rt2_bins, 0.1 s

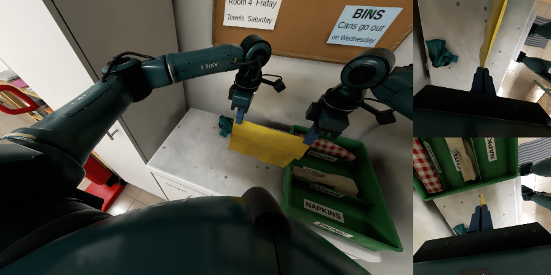R 462 -181 253, 1 -1 -100, -99 12 -1, 2. L 490 31 250, -1 -1 -100, -99 10 1, 2. Base. Camera 104 24 581, 62 20 -75, 31 -95 0

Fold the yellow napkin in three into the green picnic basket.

0 128 124 137 128 128 128 243 129 124 137 128 128 128 243 128 128 128
